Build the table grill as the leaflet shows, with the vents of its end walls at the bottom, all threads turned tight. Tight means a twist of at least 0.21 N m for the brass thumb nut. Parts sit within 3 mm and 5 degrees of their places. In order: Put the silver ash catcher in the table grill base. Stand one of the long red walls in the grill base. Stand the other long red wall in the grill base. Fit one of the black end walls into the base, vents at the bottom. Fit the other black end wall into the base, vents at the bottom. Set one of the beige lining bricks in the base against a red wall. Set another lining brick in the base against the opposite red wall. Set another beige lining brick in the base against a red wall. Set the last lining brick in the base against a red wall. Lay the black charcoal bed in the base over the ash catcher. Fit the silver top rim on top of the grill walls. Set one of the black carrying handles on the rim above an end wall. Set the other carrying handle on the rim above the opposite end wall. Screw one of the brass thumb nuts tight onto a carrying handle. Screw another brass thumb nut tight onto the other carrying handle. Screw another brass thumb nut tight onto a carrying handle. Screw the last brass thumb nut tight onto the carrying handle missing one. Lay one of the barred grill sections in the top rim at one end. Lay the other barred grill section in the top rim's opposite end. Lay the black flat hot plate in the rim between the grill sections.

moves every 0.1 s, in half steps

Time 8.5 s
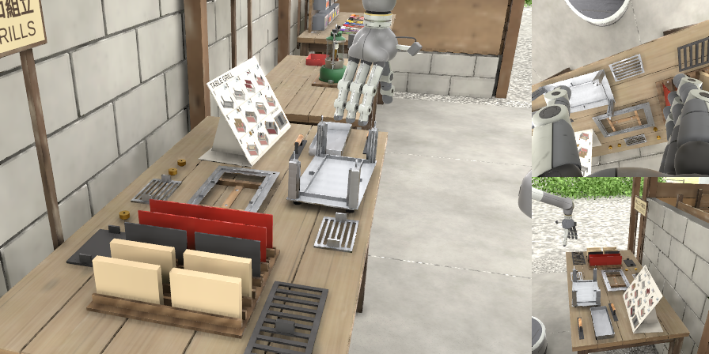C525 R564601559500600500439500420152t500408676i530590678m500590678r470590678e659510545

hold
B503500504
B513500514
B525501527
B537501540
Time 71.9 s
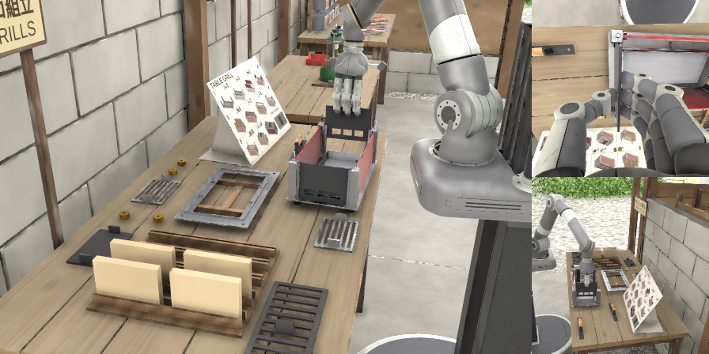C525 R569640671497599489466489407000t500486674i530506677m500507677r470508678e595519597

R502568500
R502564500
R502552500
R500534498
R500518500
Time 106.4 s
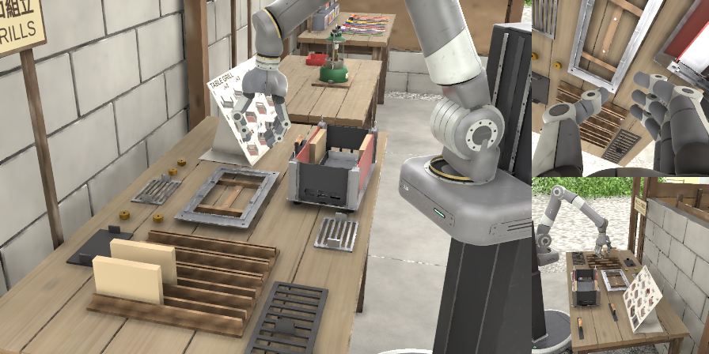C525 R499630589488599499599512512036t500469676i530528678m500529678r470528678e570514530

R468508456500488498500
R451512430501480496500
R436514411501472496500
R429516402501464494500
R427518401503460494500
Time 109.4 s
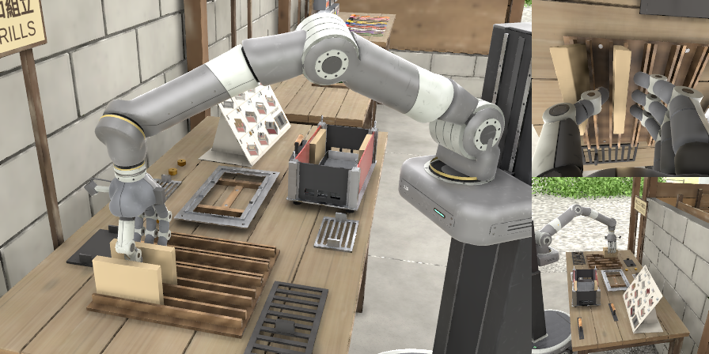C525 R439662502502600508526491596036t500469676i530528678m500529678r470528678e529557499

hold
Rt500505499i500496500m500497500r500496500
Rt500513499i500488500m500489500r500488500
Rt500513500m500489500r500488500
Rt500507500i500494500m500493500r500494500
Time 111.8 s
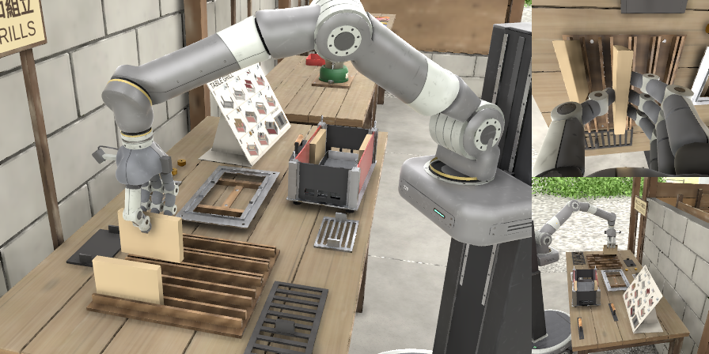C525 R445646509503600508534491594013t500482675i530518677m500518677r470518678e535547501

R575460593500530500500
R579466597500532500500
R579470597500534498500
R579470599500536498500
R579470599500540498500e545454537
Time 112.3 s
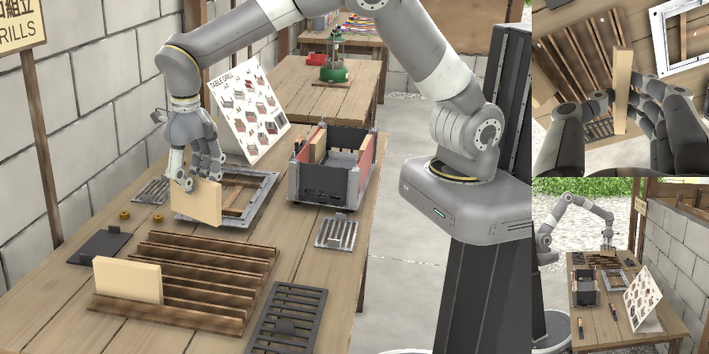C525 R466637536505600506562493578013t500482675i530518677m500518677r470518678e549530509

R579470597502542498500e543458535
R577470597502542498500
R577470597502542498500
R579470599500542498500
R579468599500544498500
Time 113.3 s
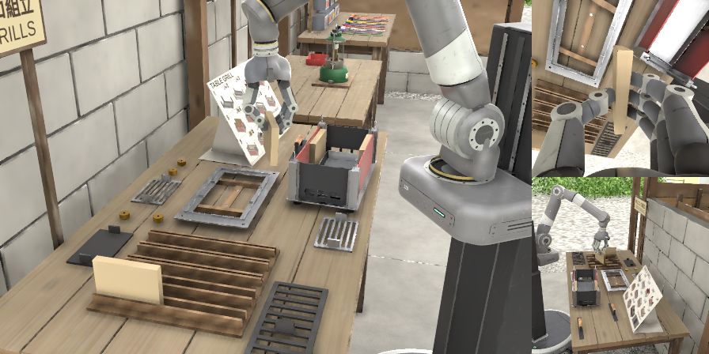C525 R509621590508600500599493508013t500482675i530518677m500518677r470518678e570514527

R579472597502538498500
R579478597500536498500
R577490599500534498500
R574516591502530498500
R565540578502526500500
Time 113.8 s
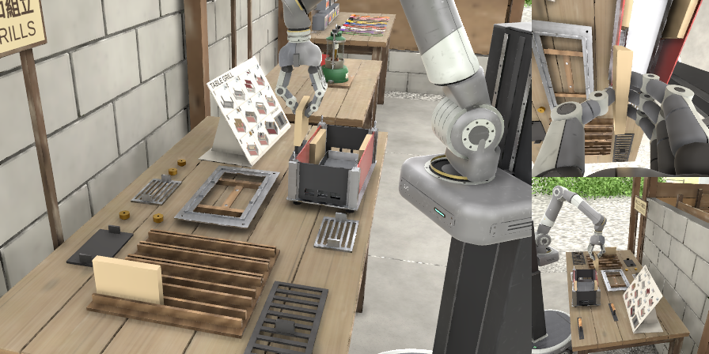C525 R531621616508600497597492476013t500482675i530518677m500518677r470518678e569515535

R541552551502520500500
R519550524502512500500
R504530503502506500500
R500508498
hold
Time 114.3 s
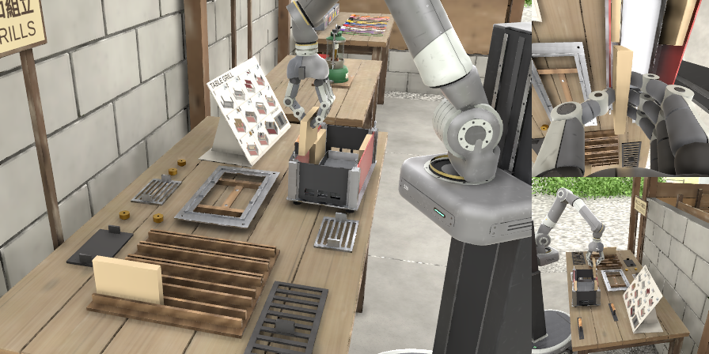C525 R535629621508600497594492468013t500482675i530518677m500518677r470518678e562519540

hold
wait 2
R500500500
hold
R498500498
hold
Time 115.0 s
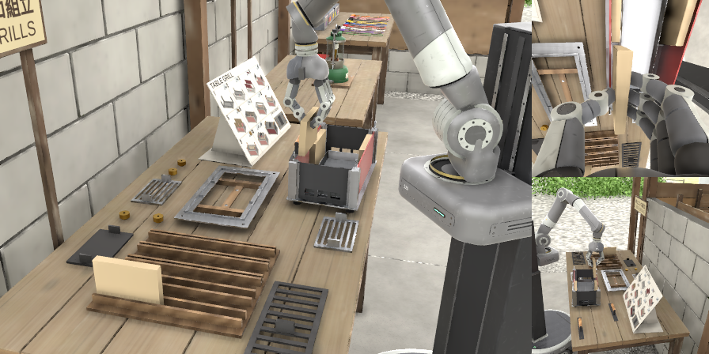C525 R534629621508600497594492468013t500482675i530518677m500518677r470518678e562519539

R500498500
Rt500525488r500484494
R500504500500500498500
R496516502498500496500
R494530503498500496500
R496546502500500500500
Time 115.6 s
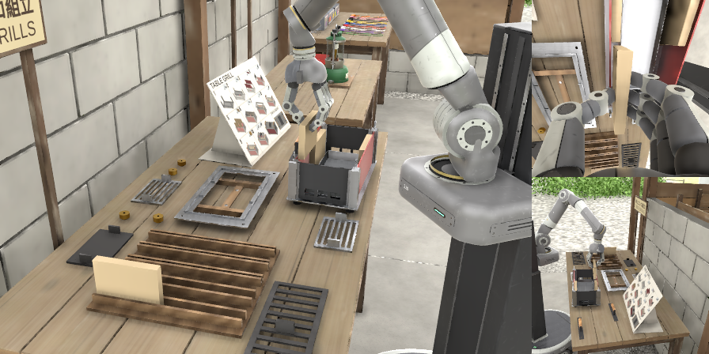C525 R534633621510599496594489468013t500482675i530518677m500518677r470518678e558521541

R498552498502500504500
R500552498503500506500
R502546498506500513500
R504538498510500527500
R506526497513500537500
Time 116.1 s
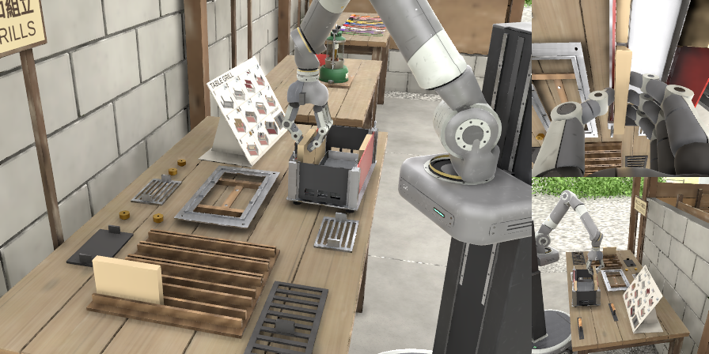C525 R533647621499600500595501468013t500481675i530517677m500517677r470517677e558522543

R506518497513500539500
R502514500513500537500t500527487m500489497r500486495
R502512500513500537500
R502510500512500531500t500529485i500489496m500491498r500488496
R498504500507500519500
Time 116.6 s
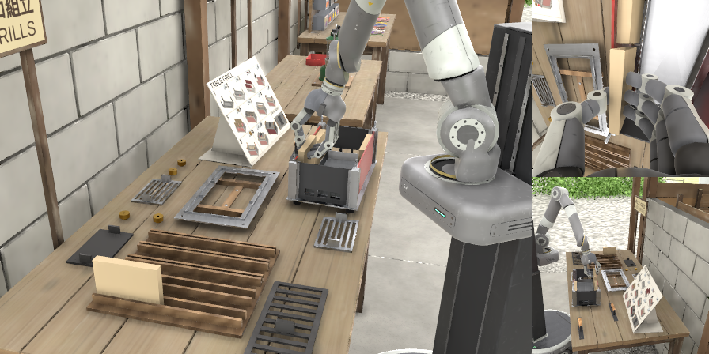C525 R535651621468594511589533470014t500478677i530515676m500515675r470515675e575514548

R494502501503500508500i500490497m500493498r500490497
hold
hold
R486502504t500519492i500494499m500496500r500494499
R482502504t500503499i500499500m500499500r500499500
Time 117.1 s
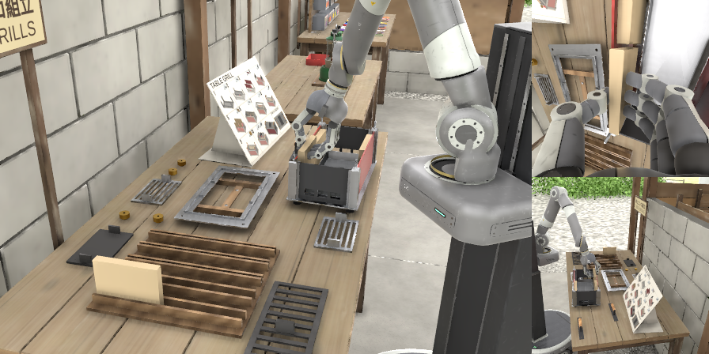C525 R535651621467594512589535470014t500478677i530515676m500515675r470515675e575514549

R480504505500500500500t500499500i500501500m500501500r500501500
R482506504498500496500t500497500i500501500m500501500r500501500
R480516505494500487500t500496499i500501499m500501499r500501499
R478522505491498477500t500493500i500503500m500503500r500502500e437530500
R480524505490498471500t500495499i500504500m500504500r500504500e427538499
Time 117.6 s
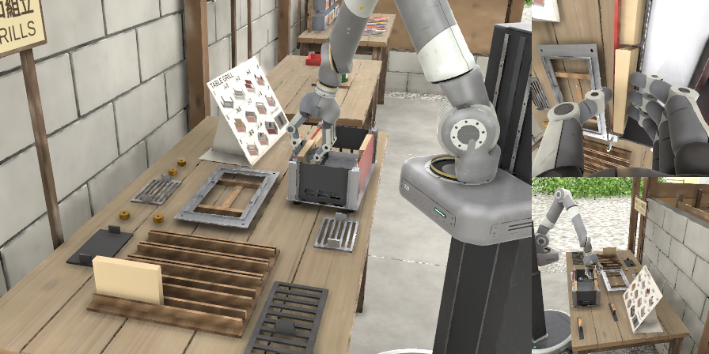C525 R533654622477597507592524469026t500474677i530524677m500523677r470523677e566518548

R484522504490500471500t500498499i500504501m500504501r500504501
R490514503494500483500i500503501m500503501r500503501
Rm500502501
R500500500
Ri500499500
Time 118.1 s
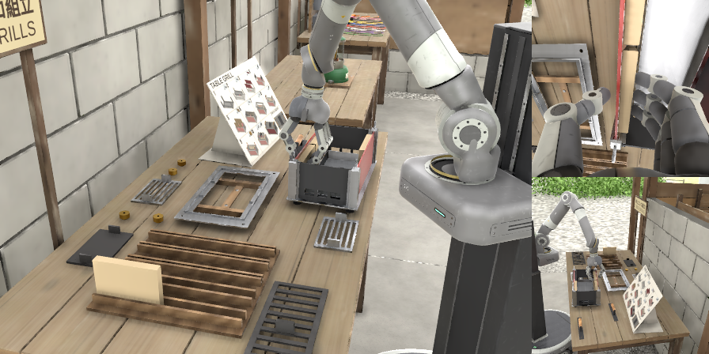C525 R531658622490599503594510468034t500472676i530529678m500530678r470529678e557524548

R498500500500500498500m500498500
Ri500498500r500498500
R504500498t500497500i500501500m500501500r500501500
R513500494
R515500494t500498500
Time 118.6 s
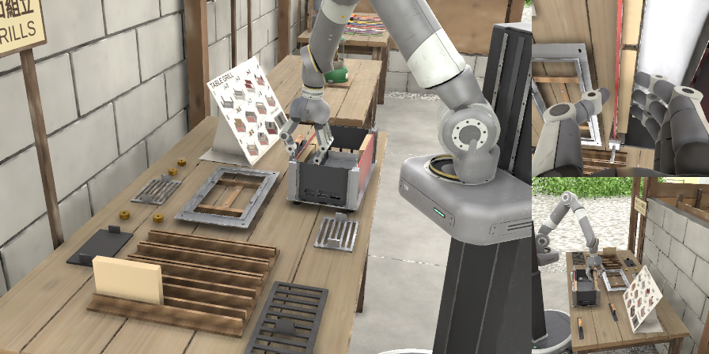C525 R532658622491600503594509468036t500470676i530530678m500530678r470530678e557523548

Ri500499500m500499500r500499500
R502500500
hold
hold
hold
R500474500t500496500i500503500m500503500r500504500
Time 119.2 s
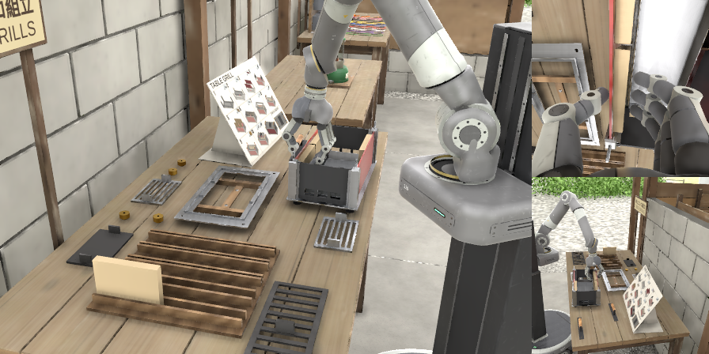C525 R533658621491600503594510468036t500469676i530529678m500529678r470529678e558523548

R498446498500498500500t500493500i500507500m500507500r500507500
R490418487500484500500
R480406472500468498500
R458428443500448498500
R437460415499430496500t500499500
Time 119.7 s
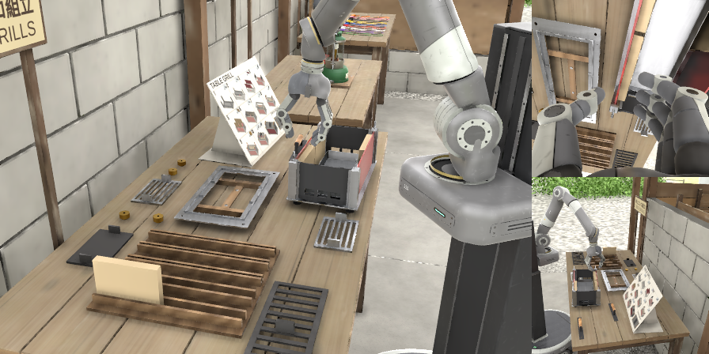C525 R528638614491600501599510491049t500463676i530536678m500536678r470536678e570515539

R427486407499422496500
R430498408499422496500
R436502413499422496500
R441502417500422498500
R441502421500422498500
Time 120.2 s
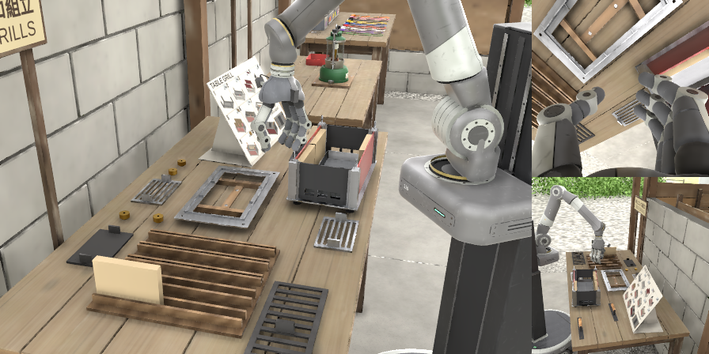C525 R510636589496600497578505562050t500463676i530536678m500536678r470536678e572513534

R444502425502422498500
R446504426502422500500
R446502426502422500500
R448502428502422500500
R449502430502422500500
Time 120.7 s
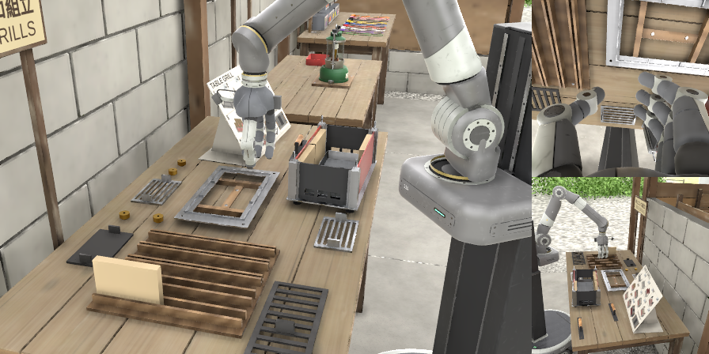C525 R495637569500600498514502599050t500463676i530536678m500536678r470536678e568515530

R449502432502422500500
R449502430502422500500
R451502430502422502500
R451502432500422502500
R451502434500422502500
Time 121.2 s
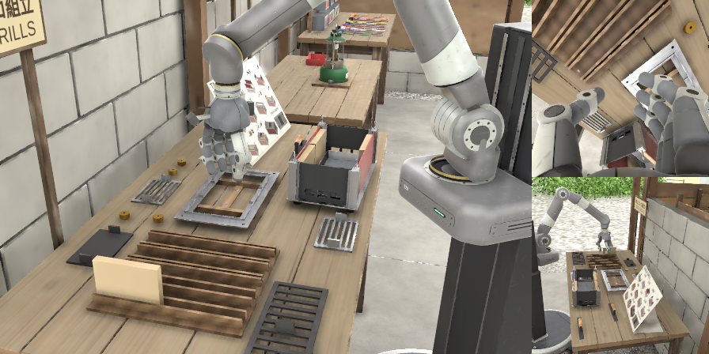C525 R481638549501600500442500581050t500463676i530536678m500536678r470536678e563518527

R449504432502422504500
R449502430501422504500
R451502430500422502500
R449502432501422504500
R448502428501422504500
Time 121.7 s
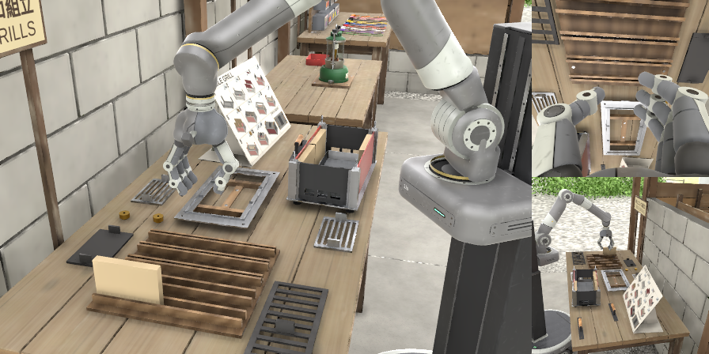C525 R467638530498600501402498518050t500463676i530536678m500536678r470536678e556522525

R448502426499422504500
R444502425499422504500
R442502425499422504500
R441504419499422504500
R439504415496422502500
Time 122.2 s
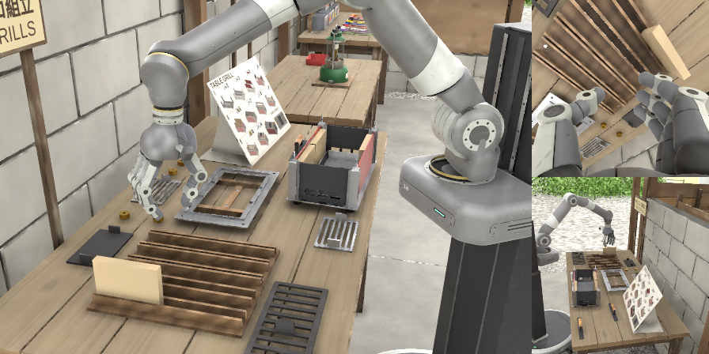C525 R452639508495600498416495446050t500463676i530536678m500536678r470536678e545531523

R434508412496424502500
R432520412496426502500
R437534415496430502500
R456546439498446502500
R478548469498464502500
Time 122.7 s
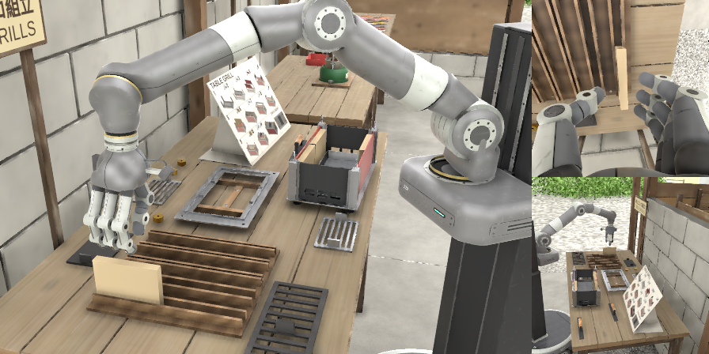C525 R435646486498600493467493406050t500463676i530536678m500536678r470536678e528551518

R493528489498482502500
hold
hold
hold
hold
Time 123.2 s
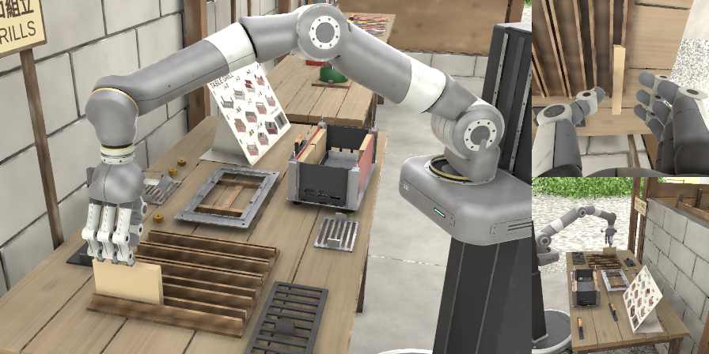C525 R434650485498600492475492404050t500463676i530536678m500536678r470536678e527553518

hold
R500500502
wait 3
R500518500t500509500i500491500m500491500r500491500
R500536500t500512500i500487500m500487500r500488500
R500546500t500512500i500487500m500487500r500488500
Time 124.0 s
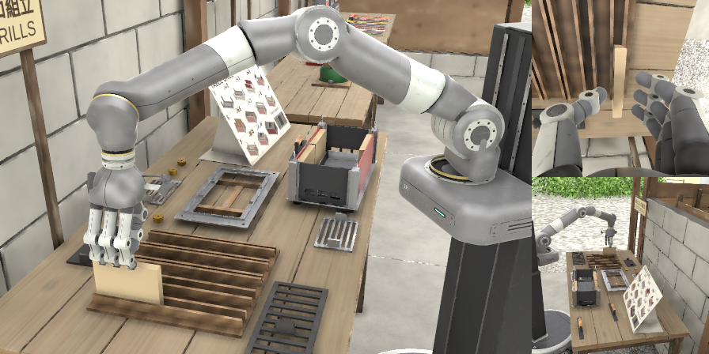C525 R434654485498600492475492404037t500469676i530529679m500529678r470529678e526555518

R500546500t500513500i500487500m500487500r500487500
R502538502t500503499i500498499m500498499r500498499
R500524500498500502500t500512496i500493498m500493498r500493498
R500512500t500505500i500495500m500495500r500495500
R500504500500500500500t500498501i500496501m500496501r500496501
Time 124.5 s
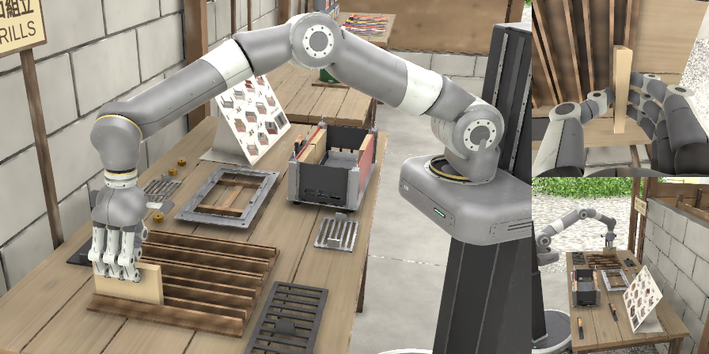C525 R434662485497600491475491404015t500480675i530518678m500518678r470519678e524558518

Rt500505498i500498499m500498499r500499499
Rt500517492i500493496m500493496r500494496
Rt500527487i500489494m500489494r500489495
Ri500488495m500488495
Rt500525488i500487495m500487495r500487495
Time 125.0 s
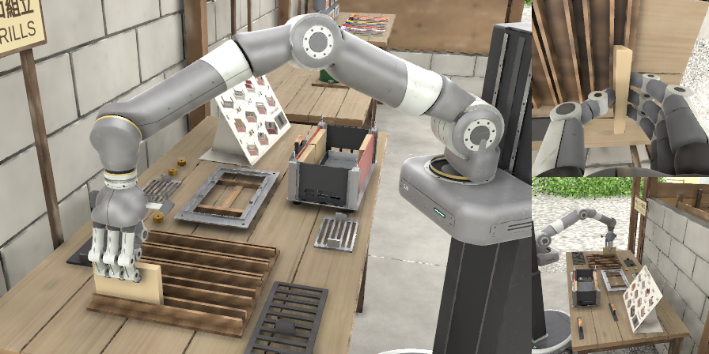C525 R434662485498600492475491404013t500481674i530518677m500518677r470518677e524558518

Ri500486495m500486495
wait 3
R500476500
R502452502
R509436507500502500500
R520434516500506500500
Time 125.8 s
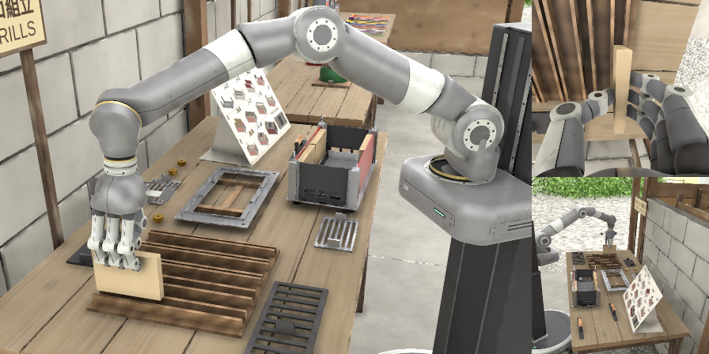C525 R435654485497600492474491404013t500481674i530517677m500518677r470518677e526553518

R547448536500512500500
R576466555500518500500
R594476569500522500500
R600480574500524498500
R605484577500528498500
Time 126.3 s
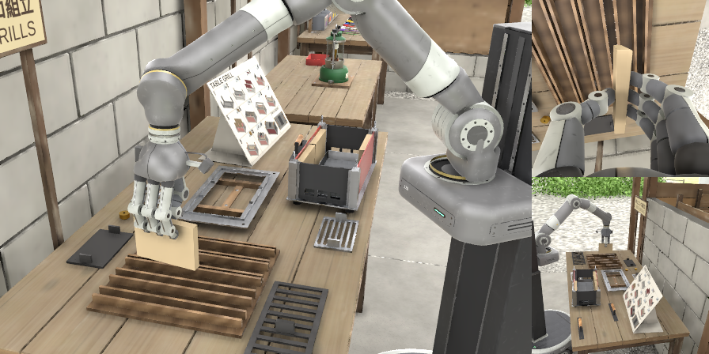C525 R455645501495600492458491410013t500481674i530517677m500518677r470518677e544531527

R605484577500530498500
R605482577502530498500
R603482577502532498500
R603484577500534498500
R605484577500534498500
